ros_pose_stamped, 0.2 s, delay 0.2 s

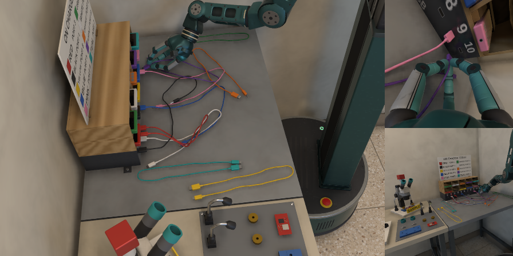R 602 1 30, 83 20 -52, 45 -78 42, 1, tips 0 -9 153, 10 6 155, -4 3 152. Base. Camera 245 1081 1058, 13 -61 -78, -99 -14 -6
pose: {position: {x: 0.6018, y: 0.0010, z: 0.0301}, orientation: {x: 0.810, y: 0.320, z: 0.485, w: 0.070}}
gripper: {position: 0.0006}
thumb: {thumb_x: 0.0000, thumb_y: -0.0094, thumb_z: 0.1528}
index: {index_x: 0.0097, index_y: 0.0056, index_z: 0.1547}
middle: {middle_x: -0.0044, middle_y: 0.0026, middle_z: 0.1516}
base: {forward: 0.0000, left: 0.0000, turn_left: 0.000}

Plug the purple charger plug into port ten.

pose: {position: {x: 0.5964, y: -0.0014, z: 0.0380}, orientation: {x: 0.763, y: 0.303, z: 0.565, w: 0.083}}
gripper: {position: 0.0000}
thumb: {thumb_x: 0.0000, thumb_y: -0.0049, thumb_z: 0.1508}
index: {index_x: 0.0052, index_y: 0.0029, index_z: 0.1525}
middle: {middle_x: -0.0010, middle_y: 0.0005, middle_z: 0.1495}
